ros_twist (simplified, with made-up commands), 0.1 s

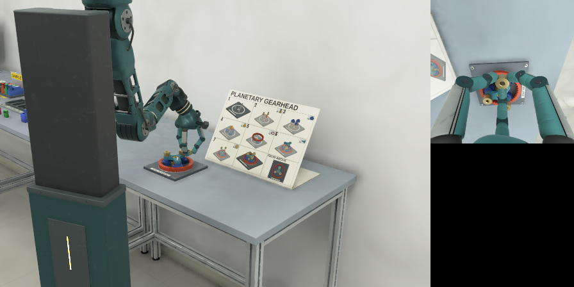R 481 -47 99, 0 -1 -100, -59 81 0, 21, tips 0 -18 152, 16 9 152, -16 9 152. Base. Camera -1075 -761 745, 88 34 -34, 37 -93 1

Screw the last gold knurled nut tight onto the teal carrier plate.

twist: {linear: {x: 0.010, y: 0.046, z: 0.000}, angular: {x: 0.03, y: 0.03, z: 0.72}}
gripper: {position: 0.006}
thumb: {thumb_x: 0.000, thumb_y: 0.000, thumb_z: 0.000}
index: {index_x: 0.000, index_y: 0.000, index_z: 0.000}
middle: {middle_x: 0.000, middle_y: 0.000, middle_z: 0.000}
cmd_vel: {linear: {x: 0.000, y: 0.000}, angular: {z: 0.00}}
